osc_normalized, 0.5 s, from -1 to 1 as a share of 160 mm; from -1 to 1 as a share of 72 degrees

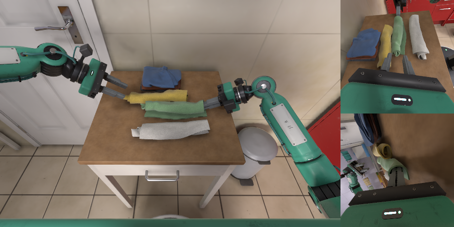R 567 -130 828, 7 86 -51, -8 -50 -86, 2. L 556 165 917, 8 -79 -61, -97 9 -24, 32. Base. Head 0 50. Camera 132 0 1305, 64 0 -77, 0 -100 0

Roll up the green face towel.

[0.000, 0.000, 0.000, 0.000, 0.000, 0.000, 1.00, 0.000, 0.003, -0.003, -0.018, 0.136, 0.107, 0.42, 0.000, 0.000, 0.000, 0.000, 0.000]
